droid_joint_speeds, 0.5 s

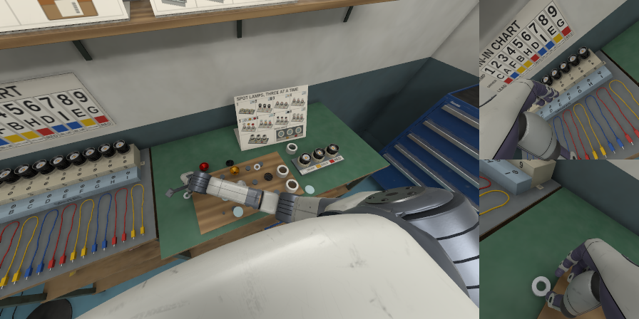R joints 22 6 -54 86 3 -60 52, 497 81 51, -5 23 -97, 99 16 -1, 14, tips 15 26 124, 15 67 126, 6 44 74, -10 40 66, -22 39 59. L joints -13 64 43 122 71 -90 13, 412 469 401, 0 0 -100, -100 0 0, 96, tips 15 12 123, 21 -106 124, 4 -106 125, -13 -107 122, -28 -104 102. Torso joints 845. Base. Head -22 55. Camera 117 -27 746, 53 -21 -82, -37 -93 0

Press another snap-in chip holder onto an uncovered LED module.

[0.01, -0.08, -0.06, -0.24, -0.07, 0.18, 0.07, 0.85, 0.000, 0.000, 0.000, 0.000, 0.000, 0.000, 0.000, 0.000, 0.000, 0.000, 0.000, 0.000, 0.000, 0.000, 0.000, 0.00, 0.00, 0.00, 0.01, 0.00, 0.00, 0.00, 0.00, 0.000, 0.000, 0.000, 0.000, 0.000, 0.000, 0.000, 0.000, 0.000, 0.000, 0.000, 0.000, 0.000, 0.000, 0.000, 0.001, 0.000, 0.000, 0.000, 0.00, 0.00]
